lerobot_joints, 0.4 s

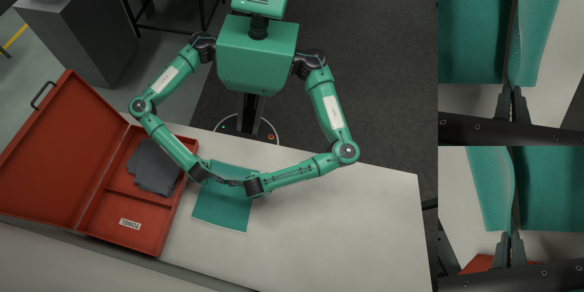R joints 80 28 -97 88 -80 89 -31, 545 -111 878, -37 0 -93, 93 0 -37, 3. L joints 77 29 -92 88 97 -93 -31, 548 119 878, -37 0 -93, -93 0 37, 4. Torso joints 657. Base. Camera 898 87 1944, -42 -15 -89, -26 96 -4
{"right_j1.pos": 80.0, "right_j2.pos": 27.8, "right_j3.pos": -96.7, "right_j4.pos": 88.0, "right_j5.pos": -80.0, "right_j6.pos": 89.3, "right_j7.pos": -30.6, "right_grip.pos": 3, "left_j1.pos": 76.6, "left_j2.pos": 28.8, "left_j3.pos": -91.5, "left_j4.pos": 87.9, "left_j5.pos": 96.8, "left_j6.pos": -92.7, "left_j7.pos": -31.0, "left_grip.pos": 4, "t1.pos": 656.8, "forward.pos": 0.0, "left.pos": 0.0, "turn_left.pos": 0.0}

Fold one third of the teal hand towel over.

{"right_j1.pos": 77.4, "right_j2.pos": 23.2, "right_j3.pos": -97.0, "right_j4.pos": 75.5, "right_j5.pos": -78.6, "right_j6.pos": 91.1, "right_j7.pos": -38.5, "right_grip.pos": 5, "left_j1.pos": 75.1, "left_j2.pos": 23.8, "left_j3.pos": -93.0, "left_j4.pos": 75.5, "left_j5.pos": 98.2, "left_j6.pos": -93.7, "left_j7.pos": -38.3, "left_grip.pos": 0, "t1.pos": 657.6, "forward.pos": 0.0, "left.pos": -0.1, "turn_left.pos": 0.0}
